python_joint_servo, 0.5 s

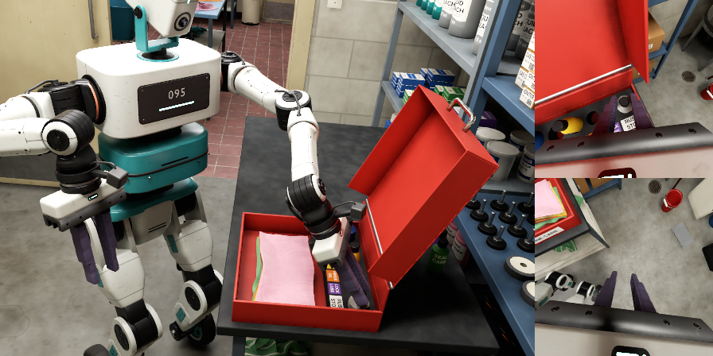R joints 107 73 -90 112 -84 94 27, 434 -351 177, 17 3 -98, 21 -98 0, 32. L joints 91 -5 -106 40 -112 74 83, 711 79 75, 49 29 -82, 51 -86 0, 30. Torso joints 324. Base. Camera 1078 -620 780, -60 62 -51, 68 73 9
right.servo_j([1.860, 1.280, -1.564, 1.958, -1.470, 1.645, 0.474])
right.gripper.move(0.032)
left.servo_j([1.596, -0.085, -1.848, 0.705, -1.952, 1.289, 1.445])
left.gripper.move(0.030)
torso.move(0.324)
base.move(0.000, 0.000, 0.000)

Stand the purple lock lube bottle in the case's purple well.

right.servo_j([1.860, 1.279, -1.564, 1.958, -1.470, 1.645, 0.475])
left.servo_j([1.714, 0.029, -1.818, 1.008, -1.936, 1.386, 1.529])
